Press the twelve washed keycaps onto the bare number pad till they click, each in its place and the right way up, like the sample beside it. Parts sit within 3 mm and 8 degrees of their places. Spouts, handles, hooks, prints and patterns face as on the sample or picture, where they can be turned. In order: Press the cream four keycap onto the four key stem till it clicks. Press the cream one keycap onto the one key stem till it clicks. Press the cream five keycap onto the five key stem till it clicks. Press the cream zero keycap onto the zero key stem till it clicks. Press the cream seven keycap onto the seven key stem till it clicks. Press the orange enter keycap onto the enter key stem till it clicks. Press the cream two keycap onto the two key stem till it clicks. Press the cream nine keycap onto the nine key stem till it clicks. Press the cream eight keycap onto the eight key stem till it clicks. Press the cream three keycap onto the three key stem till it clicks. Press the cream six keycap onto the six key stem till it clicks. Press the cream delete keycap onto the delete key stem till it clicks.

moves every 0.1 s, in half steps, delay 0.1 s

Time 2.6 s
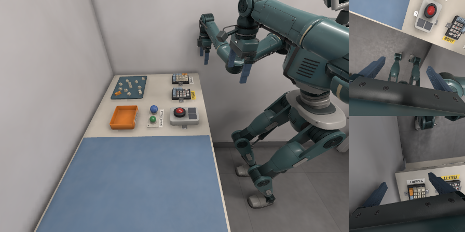C542 R540616505500600501511501401110e568591443 L553579394500600501490499600110e587536328

hold
B502500503
B506500510
B512501520
B518501531
B523502541
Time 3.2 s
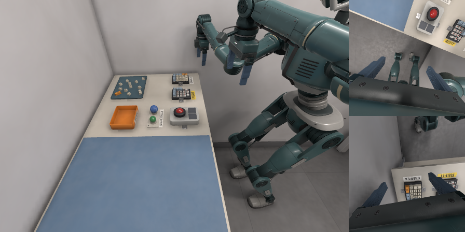C542 R533616500500600500515500401110e565591440 L551579390500600501486499599110e587536325

B529502551
B533503558
B537503565
B541504572
B544504577
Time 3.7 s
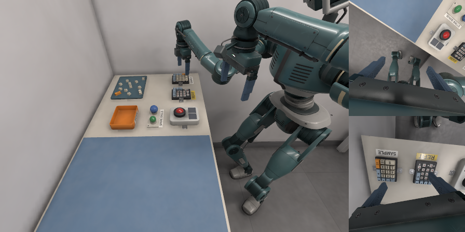C542 R504616470500600501535501406110e548591420 L544579366499600501467499594110e591536311

B546505580
B548505583
B548506584
B547505583
B545505581
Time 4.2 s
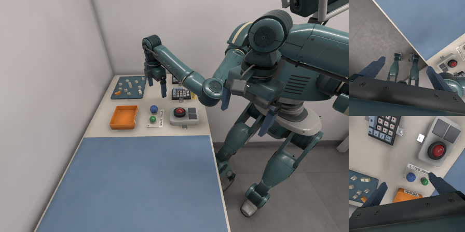C542 R472616417500600501561501420110e530591383 L541579329499600501440499580110e603536291

B544505579
B542505574
B539504568
B535503561
B530502553
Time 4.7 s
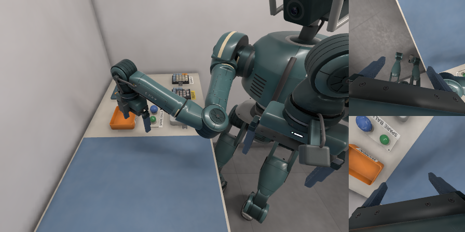C542 R459616363500600501580501440110e524591344 L548579296499600501421499561110e618536276

B525501544
B520501535
B515501525
B508501515
hold
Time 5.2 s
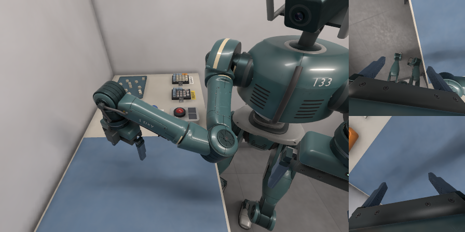C542 R458616334500600501587501451110e525591322 L555579281499600501413499550110e629536270

hold
hold
hold
hold
hold
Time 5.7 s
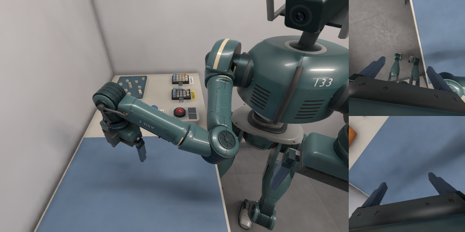C542 R458616335500600500587501451110e525591322 L556579281499600500413499550110e629536270

E499501
E486513
E459536
E427565
E404585
E401588
E420571
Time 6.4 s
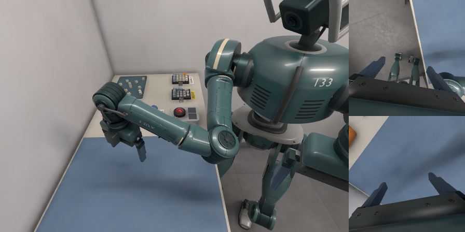C542 R458616334500600500587501451110e525591322 L556579281499600500413499550110e629536270

hold
hold
hold
hold
hold
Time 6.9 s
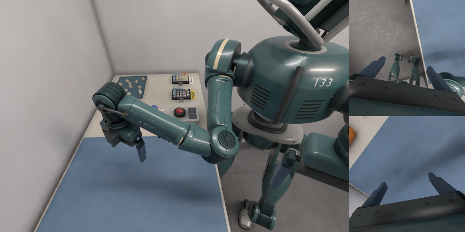C542 R458616334500600500587501451110e525591322 L556579281499600500413499550110e629536270

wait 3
R494500504500498500500
R484496514502496502500
R472494524504492502500
R462490536504486502500e462486504
R452488550504482502500e454480506
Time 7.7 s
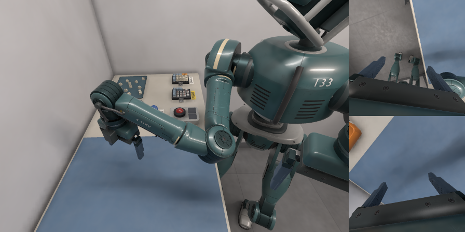C542 R455615337499600502589502454110e522591322 L556579281499600500413499550110e629536270

R442484564506480504500e442480512
R434484576508476502500e430474518
R431482588508472500500e424472524
R431480602508470500500e418468531
R433482614506466498500e416464539
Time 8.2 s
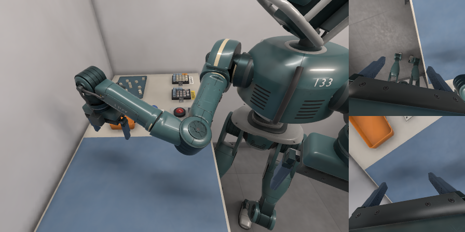C542 R437610357496600508597505475110e501583328 L556579281499600500413499550110e629536270

R439484624506462496500e412458549
R445486632504460494500e414454557
R453490640502458492500e414454569
R465498642500456490500e420458575
R475504646498454490500e429458582
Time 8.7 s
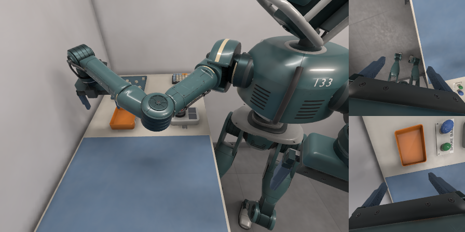C542 R423607391499599511600500510110e478571344 L556579281499600500413499550110e629537270

R485512640496454490500e435456590
R495520636492452490500e445464592
R505528628490452492500e453472594
R511532620488454494500e461474594
R517538608488456494500e469480592
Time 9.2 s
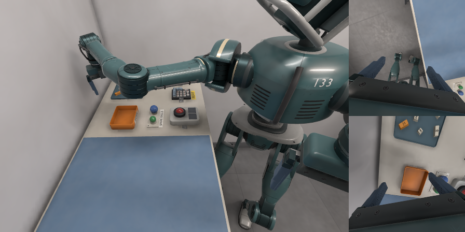C542 R420610424505600506589493546110e466563364 L555579281499600500413499550110e629536270

R519538596488458494500e477488586
R521540582488460496500e483490580
R524540572488464498500e490492572
R522536558490470500500e494496560
R520530544492476502500e496500546
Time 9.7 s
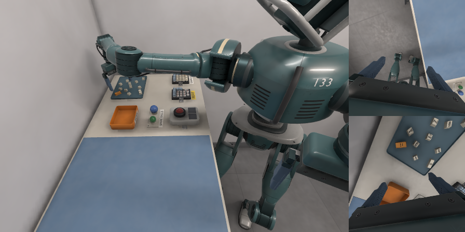C542 R426620449510599498565495575110e460560387 L556579281499600500413499550110e629536270

R516526534492480502500e498500540
R512518524494486500500e500500528
R506510514498492500500
R502504504
hold
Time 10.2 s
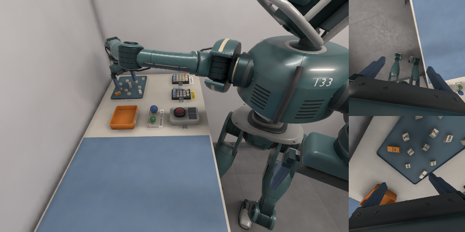C542 R429626457510599493553500585110e459560396 L556579281499600500413499550110e629536270

hold
hold
R500502500500500500482
R500506502500500500465
R498514504
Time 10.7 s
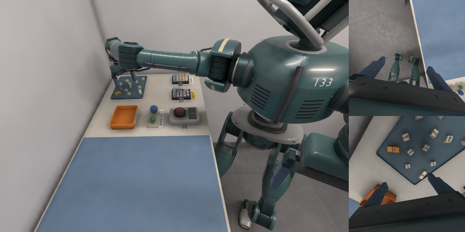C542 R429626457510599494552500585097e459560396 L556579281499600500413499550110e629536270

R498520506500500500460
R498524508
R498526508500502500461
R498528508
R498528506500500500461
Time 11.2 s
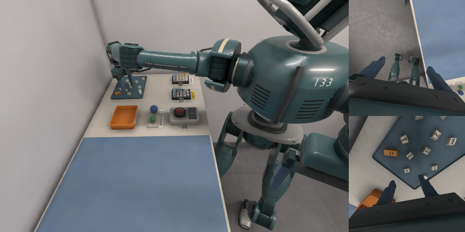C542 R429633459510599494553500585052e459562399 L556579281499600500413499550110e629536270

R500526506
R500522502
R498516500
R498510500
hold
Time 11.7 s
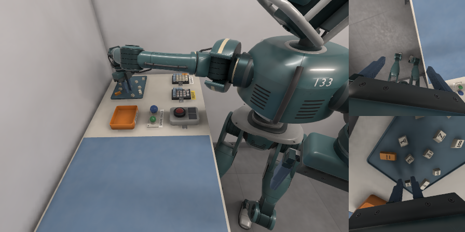C542 R429638460511599494553500585022e459564401 L556579281499600500413499550110e629536270

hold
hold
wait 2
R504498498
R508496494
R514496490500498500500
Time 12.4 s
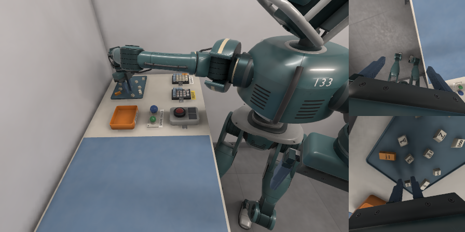C542 R429638460510599494553500585022e459564400 L556579281499600500413499550110e629536270

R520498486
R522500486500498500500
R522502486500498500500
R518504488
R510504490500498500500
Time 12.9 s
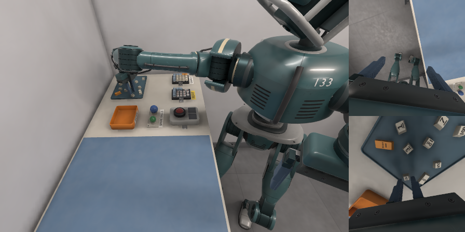C542 R434638457510599494552500586022e459562395 L556579281499600500413499550110e629536270

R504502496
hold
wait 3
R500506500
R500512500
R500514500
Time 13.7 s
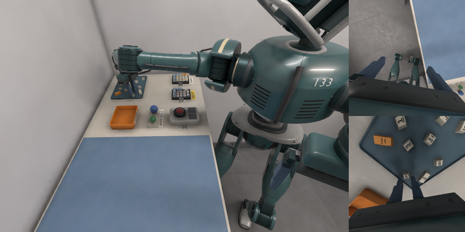C542 R435638456510599494551500586022e459562394 L556579281499600500413499550110e629536270

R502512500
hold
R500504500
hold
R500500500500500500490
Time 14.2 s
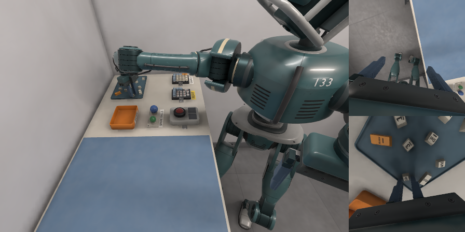C542 R435641456510599494551500586022e459563394 L556579281499600500413499550110e629536270

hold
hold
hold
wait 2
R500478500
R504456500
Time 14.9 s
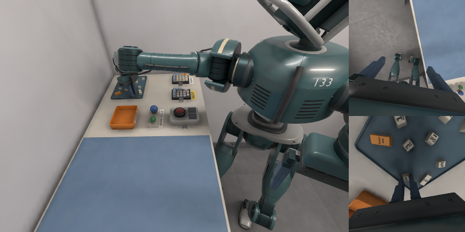C542 R435640456510599494551500586014e459562394 L556579281499600500413499550110e629536270

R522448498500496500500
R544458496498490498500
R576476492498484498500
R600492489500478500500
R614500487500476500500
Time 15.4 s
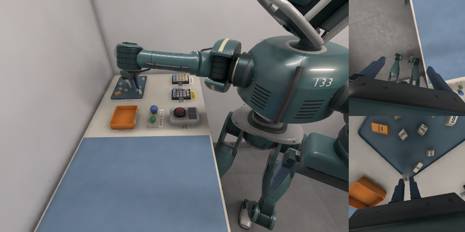C542 R447631455511599494544500590014e460557387 L556579281499600500413499550110e629536270

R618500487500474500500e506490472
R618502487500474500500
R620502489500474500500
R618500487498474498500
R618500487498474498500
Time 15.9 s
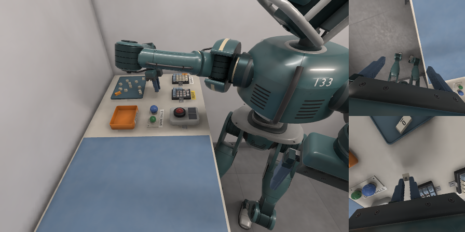C542 R477631452511599498522500598014e462553383 L556579281499600500413499550110e629536270

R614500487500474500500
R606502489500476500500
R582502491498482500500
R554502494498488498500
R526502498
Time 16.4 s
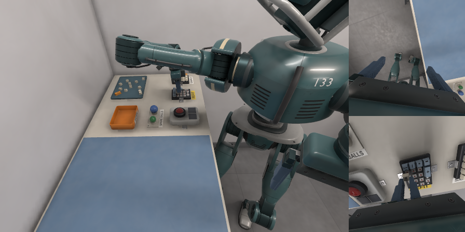C542 R503631449512599499503500600014e461552389 L556579281499600500413499550110e629536270

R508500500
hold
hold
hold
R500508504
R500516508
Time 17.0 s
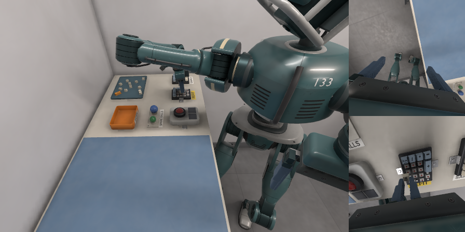C542 R505631449513599500501500600014e461552390 L556579281499600500413499550110e629536270

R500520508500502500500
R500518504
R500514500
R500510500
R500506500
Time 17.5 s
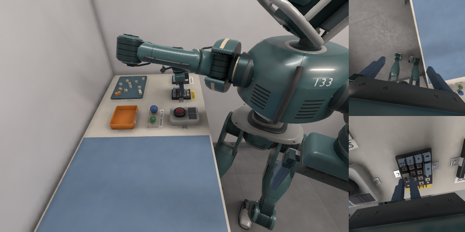C542 R506635450513599500502500600014e461553392 L556579281499600500413499550110e629536270

R500504500500500502505
hold
R500500500500500500500
hold
hold
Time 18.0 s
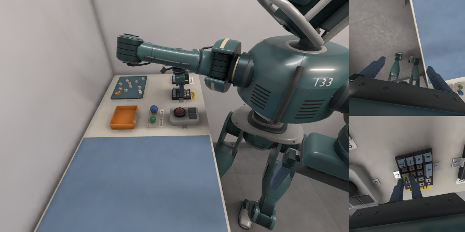C542 R506636450512599500502500600019e461553393 L556579281499600500413499550110e629536270

hold
R502494500
R502488500500500500497
R502490500
R502496500500500500484
hold
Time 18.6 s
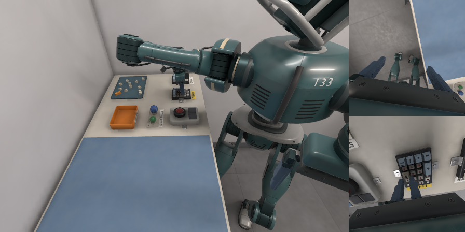C542 R506634450512599500502500600016e461553392 L556579281499600500413499550110e629536270

R502502500
R500508500
R500514500
R500516500
R500518498
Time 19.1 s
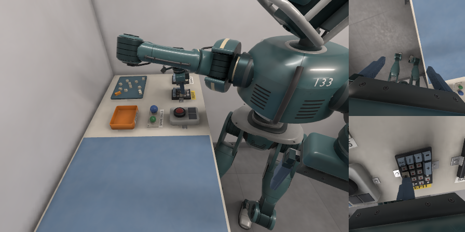C542 R506635450512599500502500600000e461553393 L556579281499600500413499550110e629536270

R498520498
R498518498
hold
hold
R498506500
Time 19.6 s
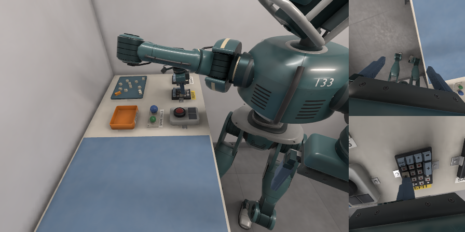C542 R506636450512599500502499600000e461553393 L556579281499600500413499550110e629536270

R494494502498498498512
R472484508500490500500
R444480516500480500522e502500468
R412486525500468500500
R386496535500460500500
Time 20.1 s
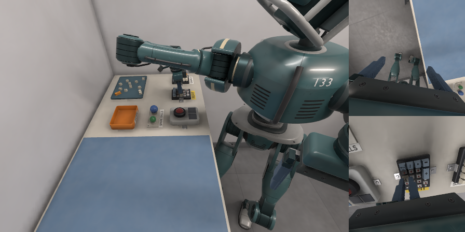C542 R500633452512599501495500600016e461553389 L556579281499600500413499550110e629536270

R372502537500454502500
R368502539500452502500
R370500537500454502500
R368500539500454502500
R368500539500454504500
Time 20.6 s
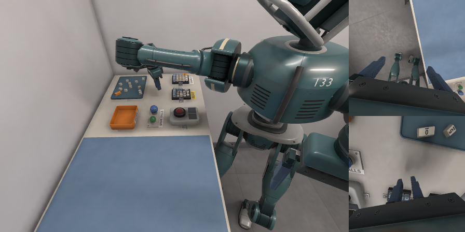C542 R465632462512599505453501588022e461554389 L556579281499600500413499550110e629536270

R370500537500454504500e494522538
R368502537500454504500
R368504537502454502500
R378510537502458502500
R388516533500462504500
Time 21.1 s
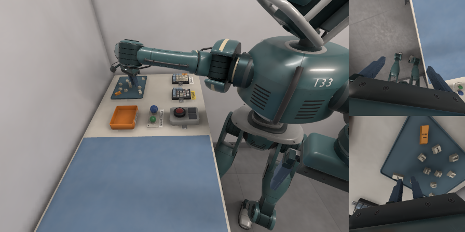C542 R434633470509599509424501564022e459559399 L556579281499600500413499550110e629536270

R406518527500468504500
R432516520500476504500
R460510514500486502500
R484506508500494502500
hold
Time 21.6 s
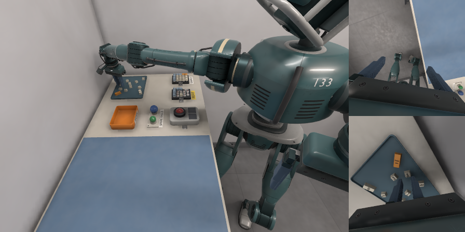C542 R412637476506599511410501543022e462568418 L556579281499600500413499550110e629536270

R500500500
hold
hold
R500502500
R500510500
